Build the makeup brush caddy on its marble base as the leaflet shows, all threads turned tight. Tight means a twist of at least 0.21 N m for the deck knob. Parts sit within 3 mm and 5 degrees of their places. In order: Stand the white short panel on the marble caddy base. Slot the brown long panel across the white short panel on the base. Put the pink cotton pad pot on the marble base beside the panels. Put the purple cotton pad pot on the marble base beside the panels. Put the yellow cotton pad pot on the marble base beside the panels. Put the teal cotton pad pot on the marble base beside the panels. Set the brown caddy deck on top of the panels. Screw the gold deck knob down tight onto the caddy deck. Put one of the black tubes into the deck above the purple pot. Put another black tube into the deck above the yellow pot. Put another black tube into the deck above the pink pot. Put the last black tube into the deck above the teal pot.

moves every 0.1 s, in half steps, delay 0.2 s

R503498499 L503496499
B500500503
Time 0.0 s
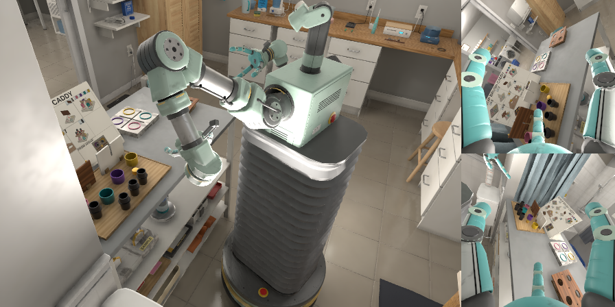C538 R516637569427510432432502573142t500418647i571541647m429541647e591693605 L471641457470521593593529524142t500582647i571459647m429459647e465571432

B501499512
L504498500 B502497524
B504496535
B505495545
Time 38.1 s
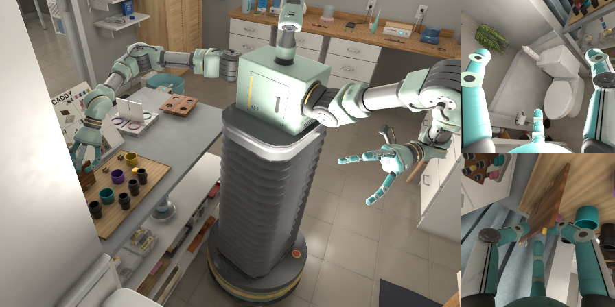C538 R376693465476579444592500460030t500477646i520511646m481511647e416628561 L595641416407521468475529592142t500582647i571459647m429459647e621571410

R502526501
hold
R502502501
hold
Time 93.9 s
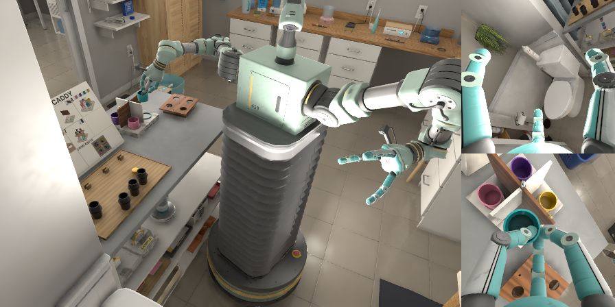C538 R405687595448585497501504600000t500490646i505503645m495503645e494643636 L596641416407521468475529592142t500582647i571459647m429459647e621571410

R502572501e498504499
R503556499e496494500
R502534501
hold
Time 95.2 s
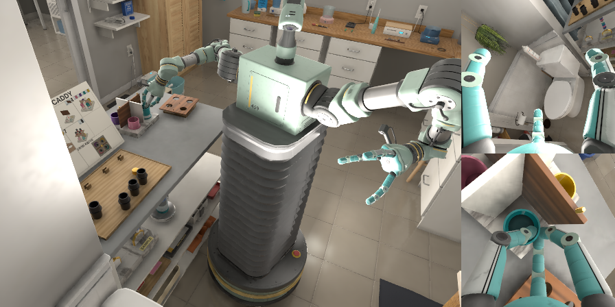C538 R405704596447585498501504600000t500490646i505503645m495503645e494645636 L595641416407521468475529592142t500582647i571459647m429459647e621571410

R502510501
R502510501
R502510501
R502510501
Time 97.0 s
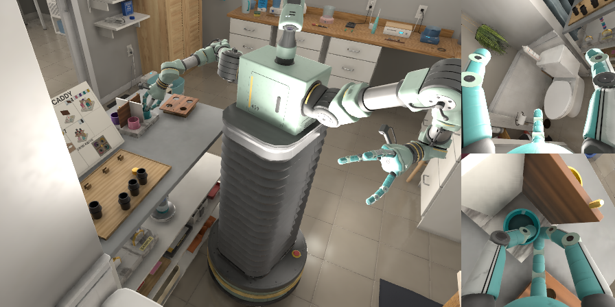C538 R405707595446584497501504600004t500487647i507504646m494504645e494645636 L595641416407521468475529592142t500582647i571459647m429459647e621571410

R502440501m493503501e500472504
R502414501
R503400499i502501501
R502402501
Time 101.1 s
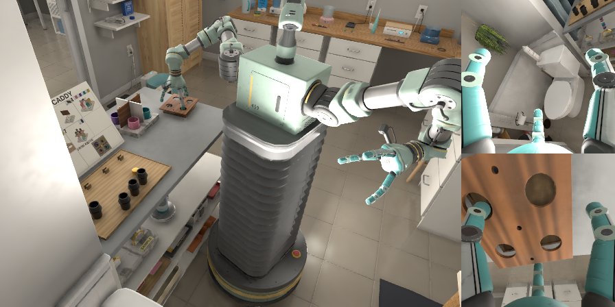C538 R439712626500600500452500588142t500418646i571541646m429541647e499620638 L596641416407521468475529592142t500582647i571459647m429459647e621571409

hold
hold
R501498498
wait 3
Rt500505500i496498500m504498500
Rt500506500i495497500m504497500
Rt500505500m504498500
Rt500504500i496498500m504498500
Rt500503500i496498500m504498500
Rt500503500i496498500m504498500
Rt500503500i496498500m504498500
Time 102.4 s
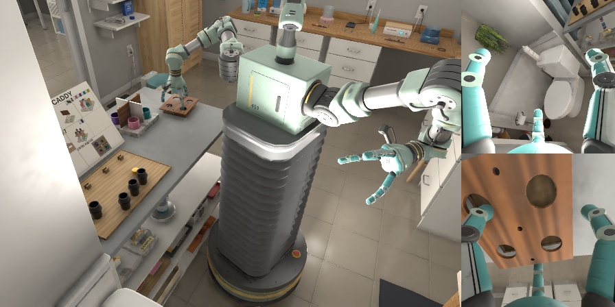C538 R439712626500600500453500588132t500426647i564537647m436537647e499620638 L596641416407521468475529592142t500582647i571459647m429459647e621571409

Rt500503500i496498500m499500500
Rt500498500i496498500
Ri496498500
Ri496497500
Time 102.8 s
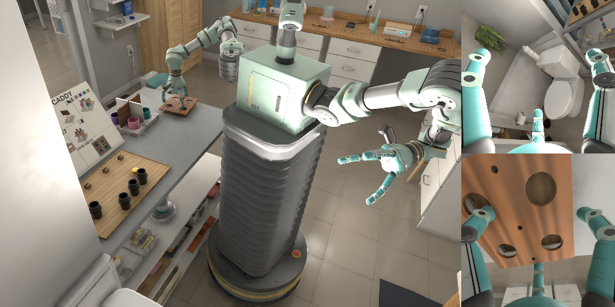C538 R439712626500600500453500588128t500427646i558534647m436537647e499620638 L596641416407521468475529592142t500582647i571459647m429459647e621571409

Ri496497500
Ri496497500
Ri496498500
Ri496498500
Ri496498500
Ri496497500
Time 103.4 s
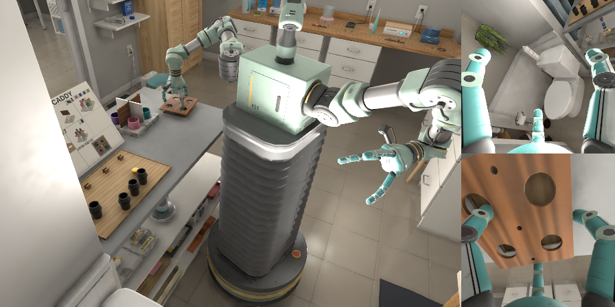C538 R439712626500600500453500588125t500425646i553531647m436537647e499620638 L596641416407521468475529592142t500582647i571459647m429459647e621571409

Rt500506501i497498500m503498501
Rt500512501i491494500m511494502
Rt500517502i484490500m518490503
Rt500517502i481488499m520488503
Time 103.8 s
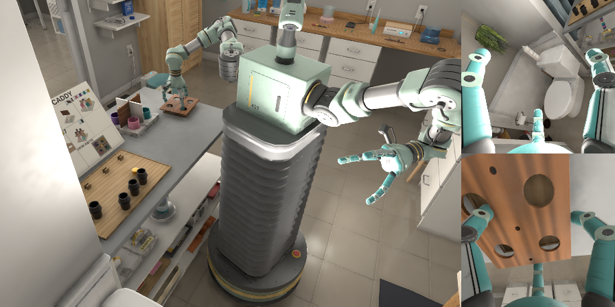C538 R439712626500600500453500588121t500426647i551530647m436537647e499620638 L596641416407521468475529592142t500582647i571459647m429459647e621571409

Rm518488503
R502492501
R500472500
R498446499
R492416494e509454496
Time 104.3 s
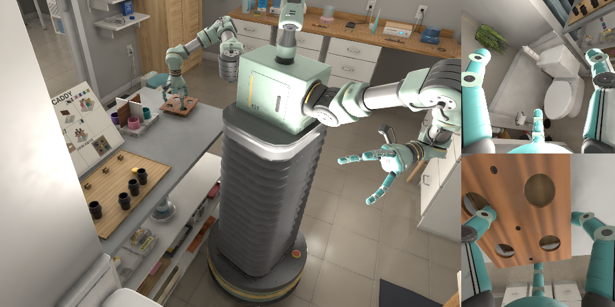C538 R439711626500600500452500588118t500428647i549530647m439536647e499619638 L595641416407521468475529592142t500582647i571459647m429459647e621571409

R482392486500502500500e497446492
R464384475
R446386461
R427400449498502499500
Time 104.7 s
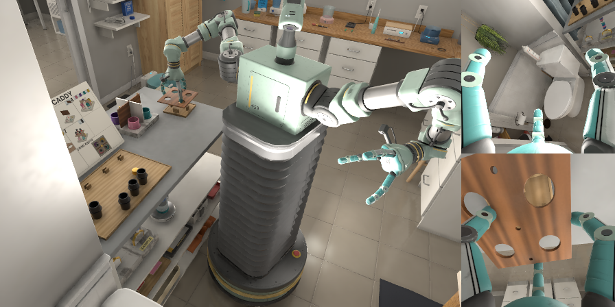C538 R436697624500600501453499588118t500428647i549530647m439536647e499611637 L596641416407521468475529592142t500582647i571459647m429459647e621571410

R412416439e416472480
R402432432
R398446428500502500500
R394458426500502500500
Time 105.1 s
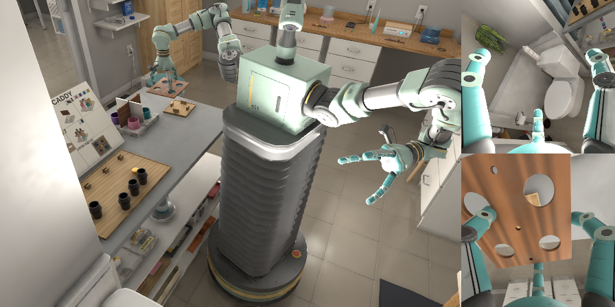C538 R421681614500600500454500589118t500428647i549530647m439536647e488605634 L595641416407521468475529592142t500582647i571459647m429459647e621571410

R391468424500504500500i483487499e386508460
R390478421e384520454
R390486421e385526448
R393498423e388532443
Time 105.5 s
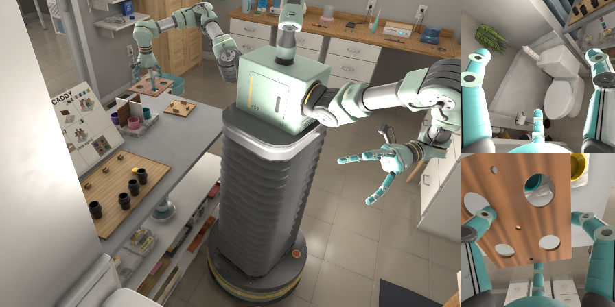C538 R405677603501600500455500589118t500428647i550529647m439536647e469605628 L595641416407521468475529592142t500582647i571459647m429459647e621571410

R400512429e395542442
R421526444
R446534461499502502500
R471526478
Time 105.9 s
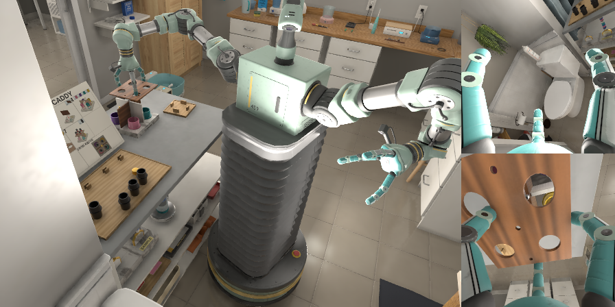C538 R389678592501600500456500590118t500428647i550529647m439536647e452611619 L595641416407521469475529592142t500582647i571459647m429459647e621571410

hold
hold
hold
hold
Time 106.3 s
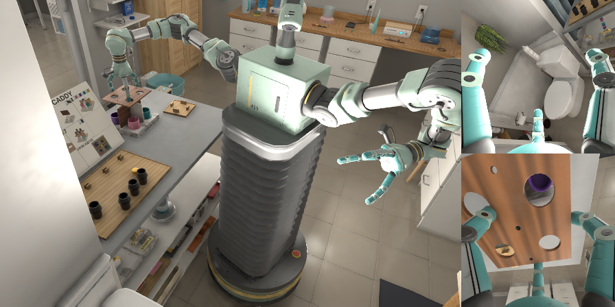C538 R385682589500600500456500590118t500428647i550529647m439536647e449613617 L595641416407521468475529592142t500582647i571459647m429459647e621571410

hold
R503498499500498500500
R504502500
R505506498502496501500
R504508500
R504510500
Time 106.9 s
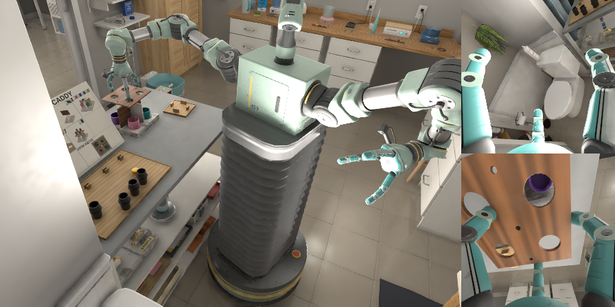C538 R385682589500600500456500590118t500428647i550529647m439536647e448613617 L595641416407521468475529592142t500582647i571459647m429459647e621571410

R504510502
R504512500
R502512501
R503512499
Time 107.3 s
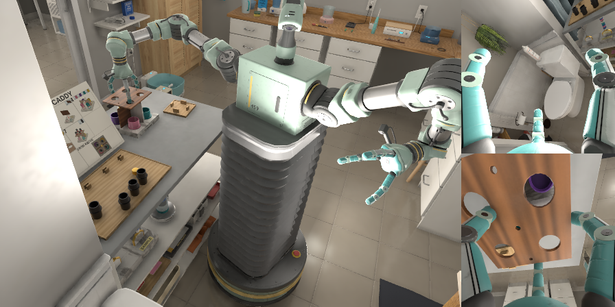C538 R385684589500600501455499589118t500428647i550529647m439536647e448614617 L595641416407521468475529592142t500582647i571459647m429459647e621571410

R502512501
R502512501
R502512501
R503508499
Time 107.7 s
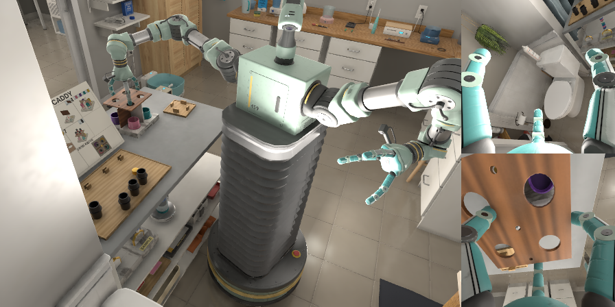C538 R385687589500600501455499589118t500428647i550529647m439536647e448614617 L595641416407521468475529592142t500582647i571459647m429459647e621571410

hold
hold
hold
hold
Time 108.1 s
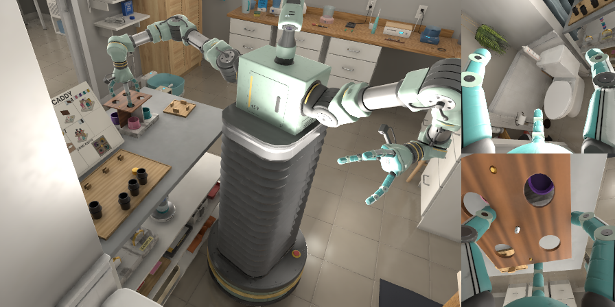C538 R385688589500600501455499589118t500428647i550529647m439536647e448615617 L595641416407521468475529592142t500582647i571459647m429459647e621571410

Rt501508501i491493500m508495501
Rt500501500i500500501m500500501
R504496502t500499500i501501500m499501500
R504494502t500498500i502501500m498501500
R501492503t500496500i503501500m497501500
R502486501t500494500i511506500m493503500
R502468501t500493500i518510500m494503500
R502452501t500496500
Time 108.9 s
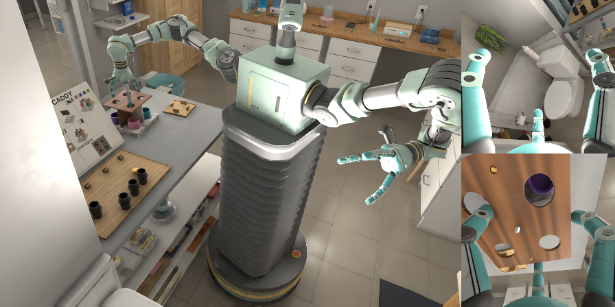C538 R385688589500600501455499589130t500422646i555532647m433539647e448614617 L595641416407521468475529592142t500582647i571459647m429459647e621571410

R504442502
R504442500
R503458499
R503476499t500501501
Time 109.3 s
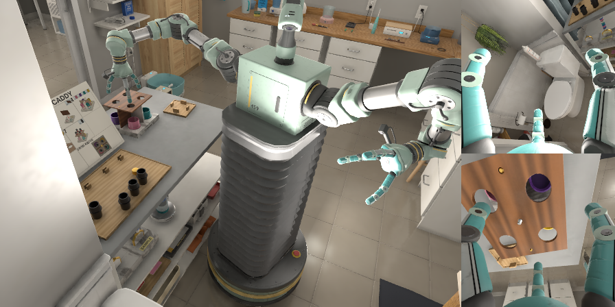C538 R385680589500600501455499589142t500418646i570541647m430541647e449612617 L595641416407521468475529592142t500582647i571459647m429459647e621571410

hold
hold
hold
hold
hold
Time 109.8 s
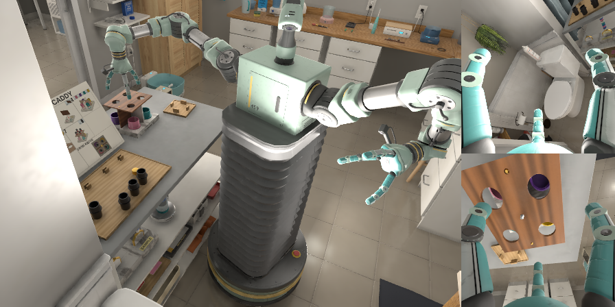C538 R385677589500600501455499589142t500419647i570541647m430541647e449611617 L595641416407521468475529592142t500582647i571459647m429459647e621571410

hold
R504496502
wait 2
R514486487500498500500t500508500i493496500m507496500
R525478468500494500500t500511500i490494500m510494500
R543478439500490500500t500510499i491494499e506502505
R555488414500484500500t500508499i492495499m508495499
R563502393500478500500t500506499i491494499m508495499
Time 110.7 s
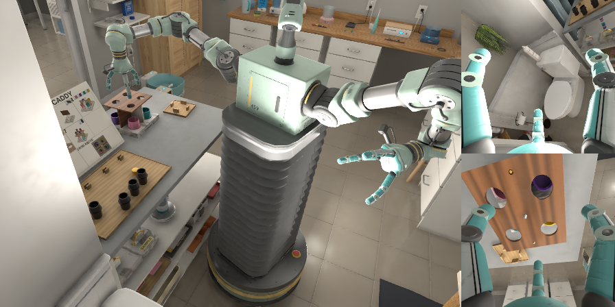C538 R387676586500600501453499588128t500428647i562536647m438536648e450611618 L595641416407521468475529592142t500582647i571459647m429459647e621571410

R566512383500472500500t500505500i490494500m509495499
R565520378498468499500t500506500i489494500m510495500
R562524374498466499500t500507500i489494500m511494500
R557528374498462499500t500508500i489494500m511494500
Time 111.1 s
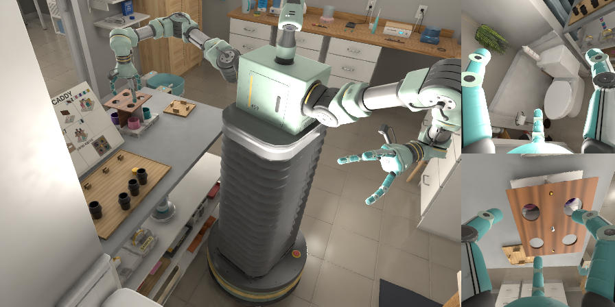C538 R397676569500600501443499582106t500436646i551529646m448530646e447613616 L595641416407521468475529592142t500582647i571459647m429459647e621571409

R554530373498460499500t500508500i489494500m510494500
R549534372498460499500t500508500i490494500m510494500
R545534372498460499500t500508500i490494500m510494500
R541536371500460500500t500508500i490494500m510494500
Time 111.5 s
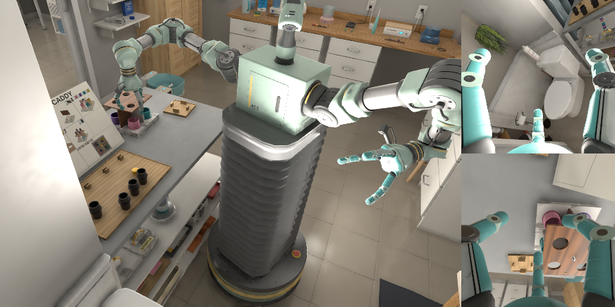C538 R405681549500600501427500568081t500446646i538522646m460523647e439620608 L595641416407521468475529592142t500582647i571459647m429459647e621571410

R537536371500460500500t500512500i491495500m510494500
R533538369499460502500t500512500i496498500m504497500
R529540369497462501500t500512500i497498500m504497500
R524542369498464499500t500508500i500499500m501500500
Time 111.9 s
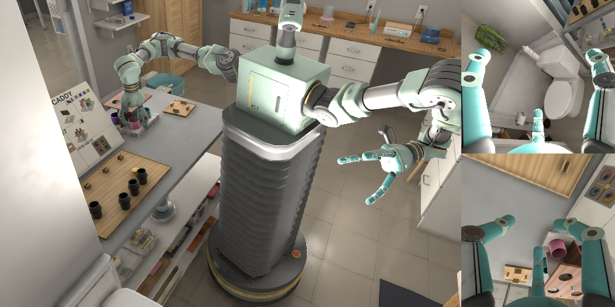C538 R411687528500600501414500550055t500458647i527516646m472516647e428632593 L595641416407521468475529592142t500582647i571459647m429459647e621571410

R520542369498466499500t500502499i494496498m507496498
R514544372500470500500t500503500i499499500m501499500
R508546378499476502500i497499499m503498499
R504544399499482502500t500508498i493496497m507496497
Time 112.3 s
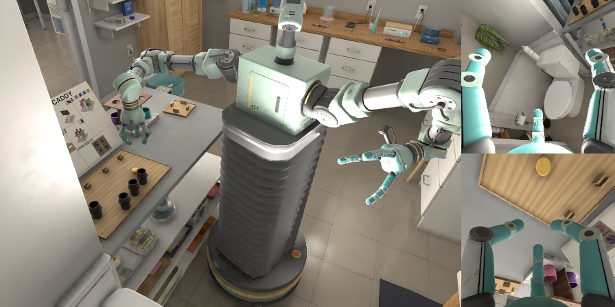C538 R415694507500600500405500532043t500467646i524514646m476514646e421643574 L595641416407521468475529592142t500582647i571459647m429459647e621571410

R501540424499488502500t500501500i500500501m500500501
R500526455t500504499i496498499m504498499
Rt500499501i505503502m495503502
R501502494498498499500
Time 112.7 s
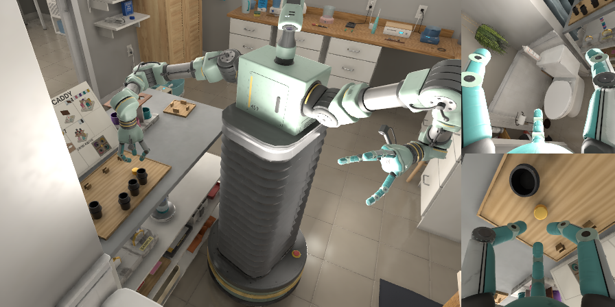C538 R415702491500600501403500523035t500471646i521512645m479512645e419648560 L595641416407521468475529592142t500582647i571459647m429459647e621571410

hold
hold
hold
R500512500
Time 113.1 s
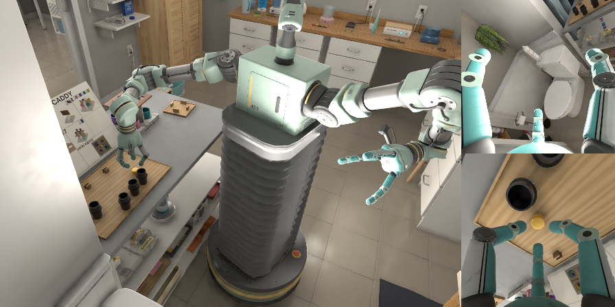C538 R415703489500600500402500521041t500471646i525514646m475514647e419649559 L596641416407521468475529592142t500582647i571459647m429459647e621571410

R502526501
R501538503
R501544503
R501542503
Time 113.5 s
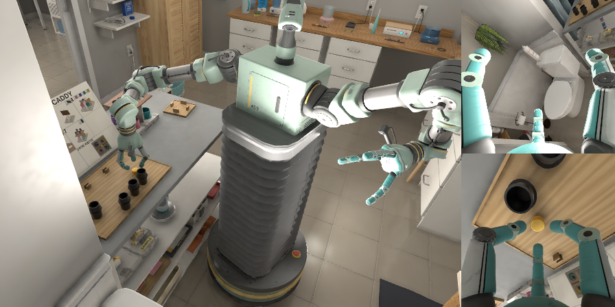C538 R415706489500600500402500521042t500471646i525514646m475514647e420651559 L596641416407521468475529592142t500582647i571459647m429459647e621571410

R502538501
R502526501
hold
hold
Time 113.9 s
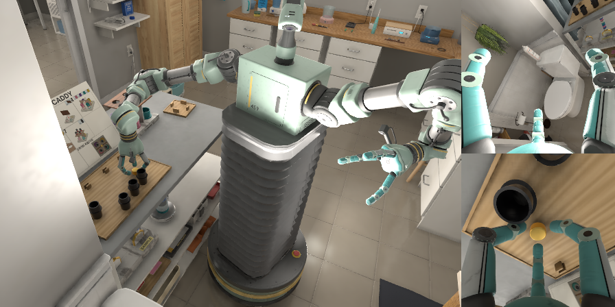C538 R415713489501600500402501521042t500471646i525514646m475514647e421654559 L595641416407521468475529592142t500582647i571459647m429459647e621571410

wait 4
R499498502
R498498504
hold
hold
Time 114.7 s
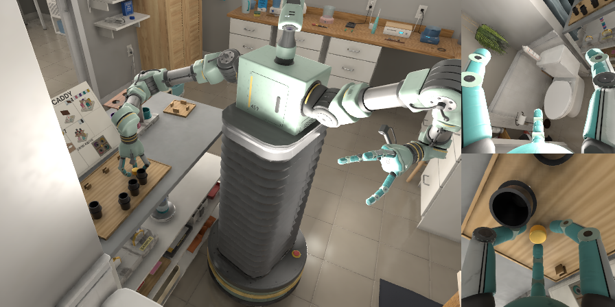C538 R415714489500600500402500521042t500471646i525514646m475514647e421654559 L595641416407521468475529592142t500582647i571459647m429459647e621571410

hold
Rt500503500i497498500m504498500
Rt500504500i496498500
Rm504498500
Rt500504500i496498500m504498500
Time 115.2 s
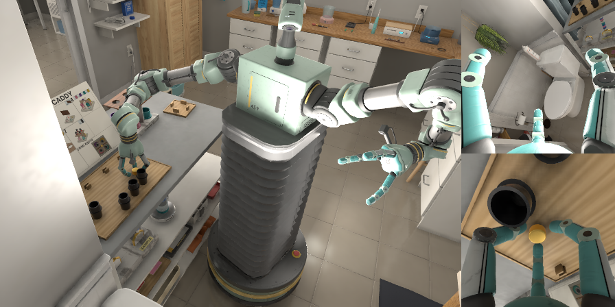C538 R415714489500600500402500521037t500474646i523513646m477513647e421654559 L596641416407521468475529592142t500582647i571459647m429459647e621571410

Rt500504500i496498500m504498500
Rt500504500i496498500m504497500
Rt500504500i496498500m504497500
Rt500504500i496498500m505497500
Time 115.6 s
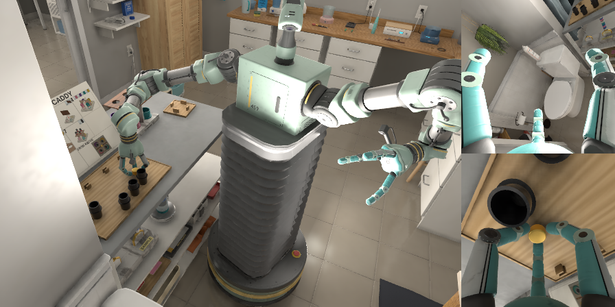C538 R415714489500600500402500521027t500478646i519511646m482511647e421654559 L595641416407521468475529592142t500582647i571459647m429459647e621571410

Rt500499500i496498500m500500499
Rt500502499i497498498m504497498
Rt500508497i491494495m511494495
Rt500510496i490494494m513493494
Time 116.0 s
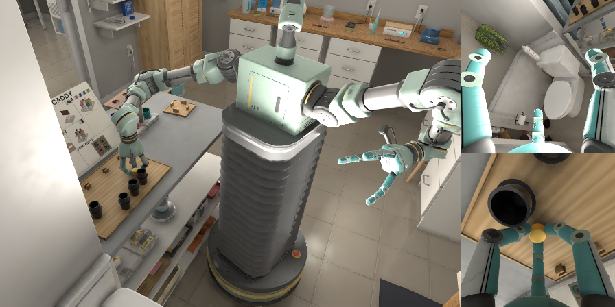C538 R415713489500600500402500521024t500479647i516510647m482510647e421654559 L596641416407521468475529592142t500582647i571459647m429459647e621571410

hold
Rm511493494
R502492501
R501470503
R498444508
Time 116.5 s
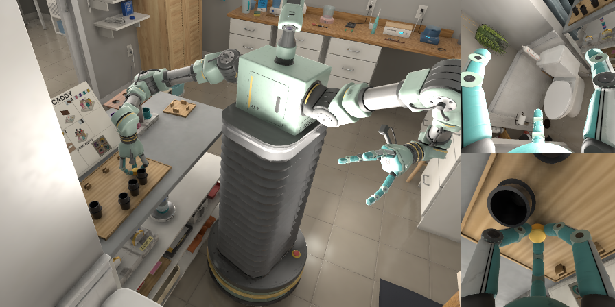C538 R415714489500600500402500521022t500480646i516509646m484509646e421654559 L595641416407521468475529592142t500582647i571459647m429459647e621571410

R493416530
R487402556t500509496i490494495m511492494
R479402586t500511495i488493494m513491493
R473410605500502500500t500512495i487492493m515491492
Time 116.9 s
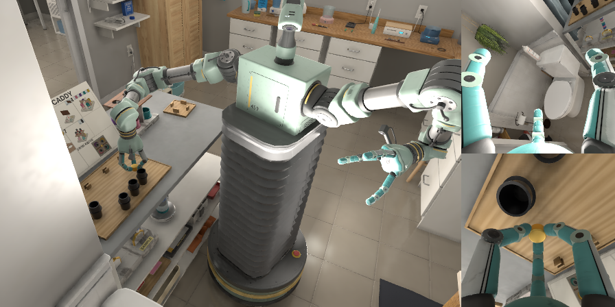C538 R414705491500600500402500521022t500480646i516509646m484509646e419648563 L595641416407521469475529592142t500582647i571459647m429459647e621571410

R469422619t500513494i486492492m515490491
R466432624
R465440630500502500500
R464446632
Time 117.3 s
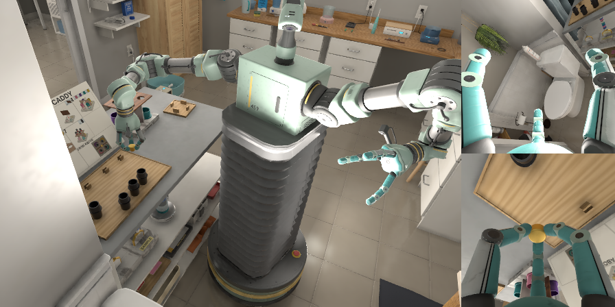C538 R410691507500600500402500522021t500480646i515509646m484509646e422637579 L596641416407521468475529592142t500582647i571459647m429459647e621571410

R464448632500502500500
R465452635
R465456635502502501500
R464460637
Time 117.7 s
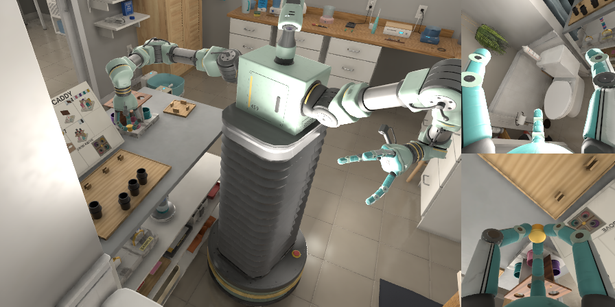C538 R404683528500600499403500523021t500480646i515509646m484509646e429628596 L595641416407521468475529592142t500582647i571459647m429459647e621571410

R464464637502502501500
R463466638
R463470638500502500500
R463474638e553468550
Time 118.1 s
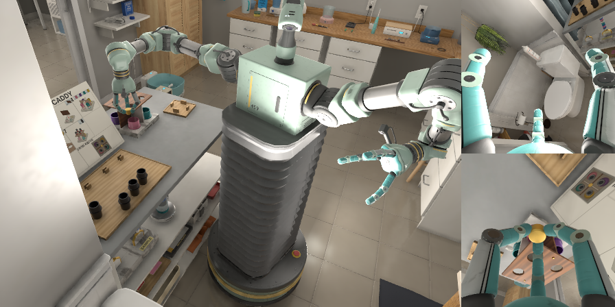C538 R398677550500600500403500524021t500481646i515509646m484509646e439620609 L595641416407521469475529592142t500582647i571459647m429459647e621571410

R466484633500502500500e545474539
R469496623e536480530
R476514596502502501500i487491493e524488519
R485526564t500509496i492494496m510493495e514498512
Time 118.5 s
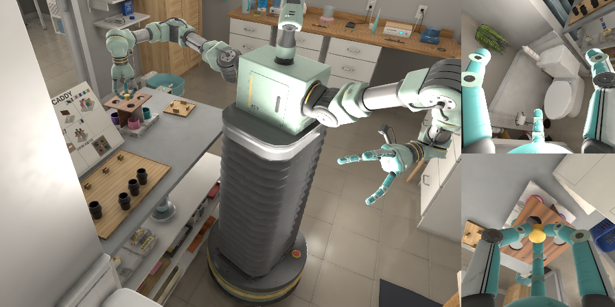C538 R392674571500600499403500525021t500481646i515509646m484509646e447615616 L595641416407521469475529592142t500582647i571459647m429459647e621571410

R493524532
hold
hold
hold
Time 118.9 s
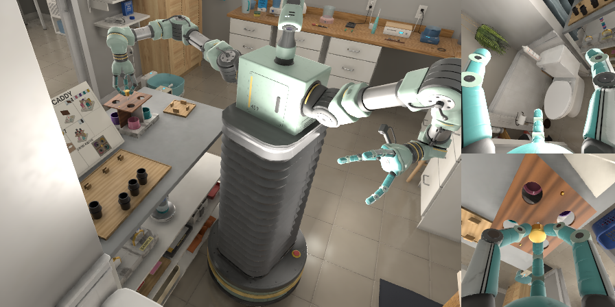C538 R389677582500600500403500525022t500480646i516509646m484509646e449615618 L595641416407521468475529592142t500582647i571459647m429459647e621571410

R504498502
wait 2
R504500502501500503500
R504504502
R504508502
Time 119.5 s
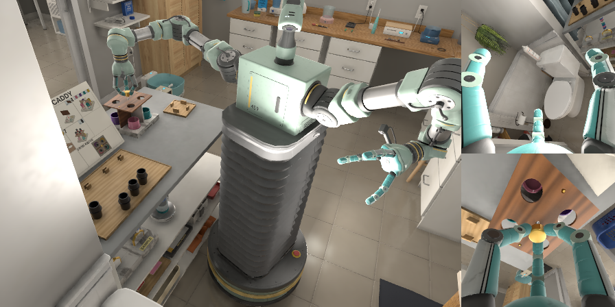C538 R389678582500600500403500525022t500480646i516509646m484509646e449615618 L595641416407521468475529592142t500582647i571459647m429459647e621571410

R503510499
R503512499
R503512499
R502512501
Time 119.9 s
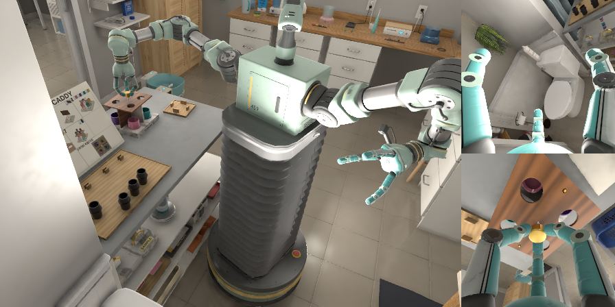C538 R389680582499600501403499525022t500480646i516509646m484509646e450615618 L595641416407521468475529592142t500582647i571459647m429459647e621571410

R502510501
hold
hold
Rt500510495i490492494m511491493
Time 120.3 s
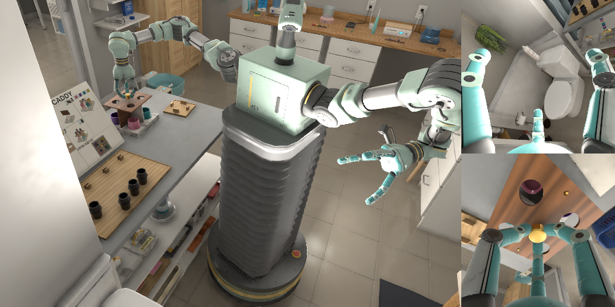C538 R389682582499600501403499525022t500480646i516509646m484509646e449615618 L595641416407521468475529592142t500582647i571459647m429459647e621571410

Rt500511495i488491494m513490493
Rt500513494i486491492m514489491
R501500503500502500500m514490492
R503500504500516500500
R503502504500534500500
